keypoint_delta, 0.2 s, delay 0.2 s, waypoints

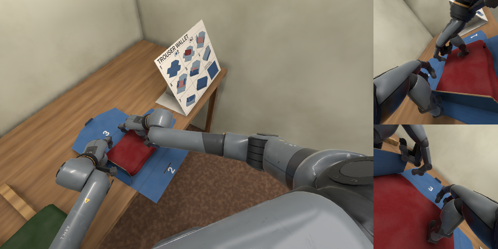R -236 661 432, -24 96 11, -89 -26 37, 30, tips 17 14 108, 27 78 109, 6 44 75, -13 40 66. L -309 632 314, -6 98 19, 14 19 -97, 29, tips 16 -15 108, 27 -77 109, 6 -44 74, -13 -40 65. Base. Camera 690, 0 81 59, 100 0 0

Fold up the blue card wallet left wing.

R499508502503502497495499500t501498499i500500500m500500500r500500500 L496505500508499504508501496t507498498i500500500m500502501r500499505 B500500500
